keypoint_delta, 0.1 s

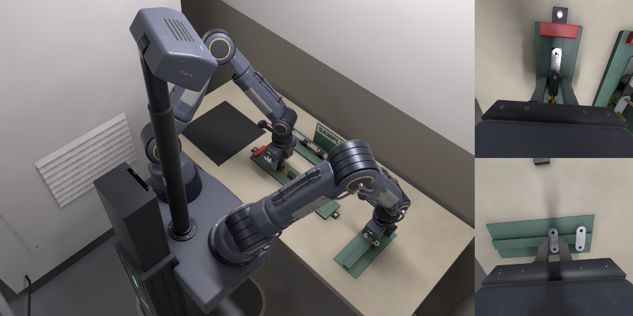R 443 1200 633, 0 100 0, 73 0 68, 17. L 161 1194 923, 0 100 1, 73 0 68, 30. Base. Camera 1225, 1 78 62, 100 -1 0

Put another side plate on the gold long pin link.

R479481521513500513488500489 L491456510530499528471500473
